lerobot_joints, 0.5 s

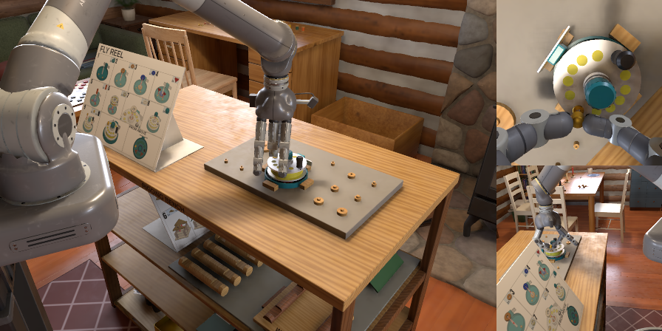R joints -61 53 -58 102 36 67 84, 581 180 89, 0 0 -100, -53 -85 0, 9, tips 0 -19 158, 30 115 165, 0 14 160, -30 115 165. Torso joints 812. Base. Camera 159 -704 629, 31 80 -51, 93 -38 -2
{"j1.pos": -60.6, "j2.pos": 53.2, "j3.pos": -57.9, "j4.pos": 102.3, "j5.pos": 35.7, "j6.pos": 67.0, "j7.pos": 83.7, "grip.pos": 6, "thumb_x.pos": 0.0, "thumb_y.pos": -18.6, "thumb_z.pos": 157.9, "index_x.pos": 30.3, "index_y.pos": 114.8, "index_z.pos": 165.5, "middle_x.pos": 0.0, "middle_y.pos": 13.7, "middle_z.pos": 160.5, "ring_x.pos": -30.3, "ring_y.pos": 114.8, "ring_z.pos": 165.4, "t1.pos": 812.3, "forward.pos": 0.0, "left.pos": 0.0, "turn_left.pos": 0.0}

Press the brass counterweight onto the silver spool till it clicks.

{"j1.pos": -60.3, "j2.pos": 54.0, "j3.pos": -57.0, "j4.pos": 102.8, "j5.pos": 37.4, "j6.pos": 65.6, "j7.pos": 83.3, "grip.pos": 0, "thumb_x.pos": 0.0, "thumb_y.pos": -17.0, "thumb_z.pos": 156.9, "index_x.pos": 30.3, "index_y.pos": 116.8, "index_z.pos": 164.4, "middle_x.pos": 0.0, "middle_y.pos": 10.2, "middle_z.pos": 159.2, "ring_x.pos": -30.3, "ring_y.pos": 116.9, "ring_z.pos": 164.4, "t1.pos": 812.4, "forward.pos": 0.0, "left.pos": 0.0, "turn_left.pos": 0.0}
